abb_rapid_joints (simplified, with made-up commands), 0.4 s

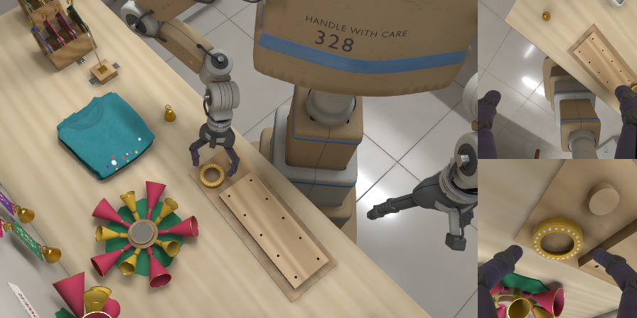R joints -24 43 -56 120 45 -59 -53, 169 -296 48, 36 -8 -93, 22 97 0, 79, tips 0 -48 146, 0 48 146. L joints 124 2 -110 82 -76 36 -101, 399 91 426, 0 0 -100, 0 -100 0, 126, tips 0 75 146, 0 -74 147. Torso joints 633. Base. Camera 658 -201 1130, -43 -2 -90, -9 100 2
T_ROB_R: MoveAbsJ [-24.0,43.0,-55.6,119.9,44.5,-59.4,-52.6], v10, fine, tool0;
T_ROB_R: g_MoveTo 79.2;
T_ROB_R: Set_thumb [0.0,-48.1,146.0];
T_ROB_R: Set_index [0.0,47.8,146.3];
T_ROB_L: MoveAbsJ [124.0,1.9,-110.2,82.2,-76.3,36.0,-101.4], v10, fine, tool0;
T_ROB_L: g_MoveTo 126.1;
T_ROB_L: Set_thumb [0.0,74.5,146.0];
T_ROB_L: Set_index [0.0,-74.0,146.6];
Set_torso [632.6];
Set_base [0.0,0.0,0.0];

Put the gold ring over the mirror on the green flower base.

T_ROB_R: MoveAbsJ [-23.0,42.2,-54.1,115.4,37.7,-57.6,-46.7], v50, fine, tool0;
T_ROB_R: g_MoveTo 79.7;
T_ROB_R: Set_thumb [0.0,-48.2,146.0];
T_ROB_R: Set_index [0.0,48.1,146.3];
